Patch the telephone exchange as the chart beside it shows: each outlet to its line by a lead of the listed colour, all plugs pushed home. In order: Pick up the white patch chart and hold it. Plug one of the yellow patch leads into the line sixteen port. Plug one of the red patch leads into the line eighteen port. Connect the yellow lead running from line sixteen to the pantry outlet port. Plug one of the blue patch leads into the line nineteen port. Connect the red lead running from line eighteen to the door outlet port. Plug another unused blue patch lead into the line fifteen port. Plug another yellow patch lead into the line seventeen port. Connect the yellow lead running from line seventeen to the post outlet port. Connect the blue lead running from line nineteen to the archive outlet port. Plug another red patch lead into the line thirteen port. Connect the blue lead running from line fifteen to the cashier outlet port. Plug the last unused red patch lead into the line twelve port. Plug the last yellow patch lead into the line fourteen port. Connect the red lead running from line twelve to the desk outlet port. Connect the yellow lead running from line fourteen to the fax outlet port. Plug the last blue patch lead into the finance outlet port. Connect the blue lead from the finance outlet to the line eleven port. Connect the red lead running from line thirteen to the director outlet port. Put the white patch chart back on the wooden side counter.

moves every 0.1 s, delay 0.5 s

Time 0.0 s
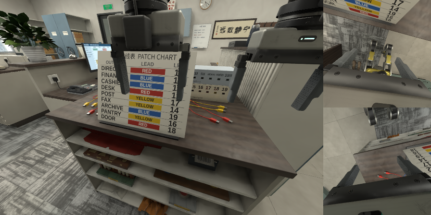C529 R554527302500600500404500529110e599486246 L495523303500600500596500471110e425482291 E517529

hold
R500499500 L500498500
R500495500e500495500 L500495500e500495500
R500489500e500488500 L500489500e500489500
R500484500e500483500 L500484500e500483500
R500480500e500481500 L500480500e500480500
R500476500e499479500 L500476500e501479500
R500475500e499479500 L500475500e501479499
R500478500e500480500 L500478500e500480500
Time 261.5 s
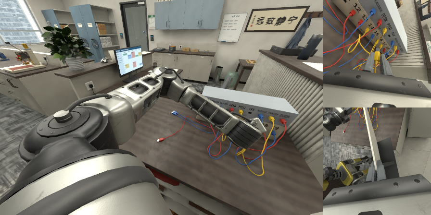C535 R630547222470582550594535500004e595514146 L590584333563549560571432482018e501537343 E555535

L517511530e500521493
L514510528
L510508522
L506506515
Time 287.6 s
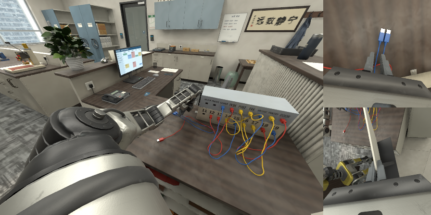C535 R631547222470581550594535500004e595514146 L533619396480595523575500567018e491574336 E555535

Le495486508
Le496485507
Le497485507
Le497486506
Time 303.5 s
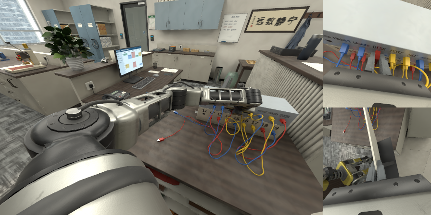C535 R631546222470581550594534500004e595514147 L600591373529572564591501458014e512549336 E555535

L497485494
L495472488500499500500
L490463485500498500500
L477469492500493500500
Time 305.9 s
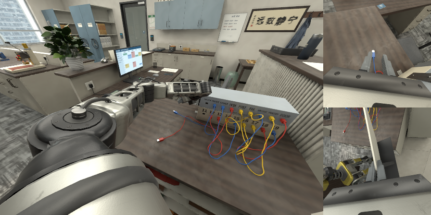C535 R631546222470581550594535500004e595514146 L532597404465571562587500550028e483550347 E555535

L501505500
hold
hold
hold
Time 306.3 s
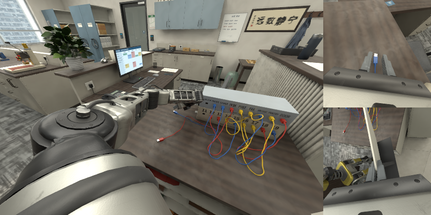C535 R631546222470582550594534500004e595514146 L527613410460571558583500556028e487556345 E555535

hold
hold
hold
hold
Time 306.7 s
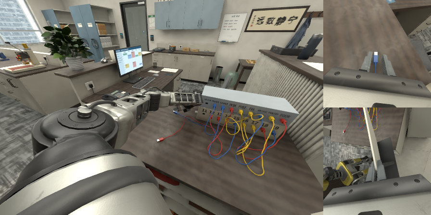C535 R631547222470581550594535500004e595514146 L527616410460571559583500556028e488557344 E555535

L500504500500500500497
L500508500500500500497
L501514499
L501517499
L501516499500501500500
L500511500
L500506500
L500503499500500500475
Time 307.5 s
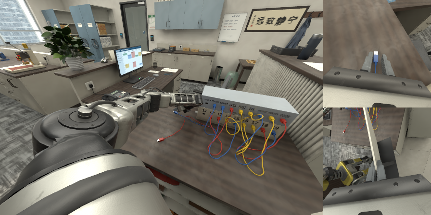C535 R631547222470581550594535500004e595514146 L527617410460571559583500556025e489558344 E555535

hold
hold
hold
L500499500
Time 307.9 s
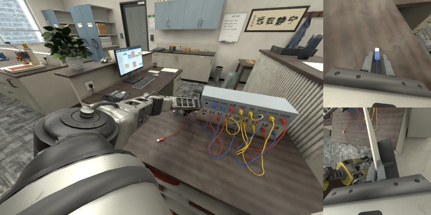C535 R631547222470581550594535500004e595514146 L528624410461571559583500555025e491561342 E555535

L499493500
L498485499
L498473493500502500500
L499464486500506500500
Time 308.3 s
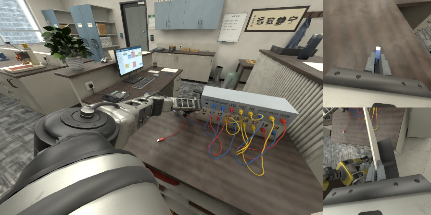C535 R631547222470581550594535500004e595514146 L528625409461570559583500555014e491561342 E555535

L504469481500515500500e466482511
L509479477500524500500
L513485470500530500500
L515488462500532500500
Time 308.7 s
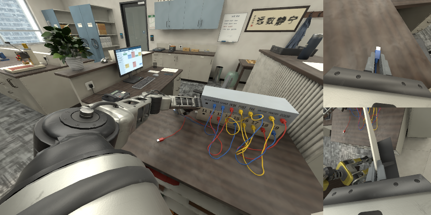C535 R631547222470581550594535500004e595514146 L527620409461571559584500555014e489560343 E555535

L515489458500532501500
L517489457499532501500
L522490459499531500500
L528492463500528500500e494494500
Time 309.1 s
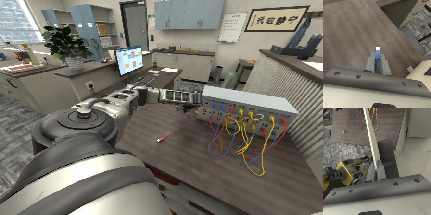C535 R631546222470581550594535500004e595514146 L530607399479570568595500530014e475553347 E555535

L538494473500519500500e515499502
L545497485499510500500
L542505497499504500500
L535512507
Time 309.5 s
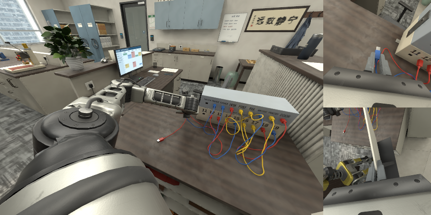C535 R631546222470581550594535500004e595514146 L537602381513571570598500482014e461549348 E555535

L526519515
L517522518
L509519515
L504513510
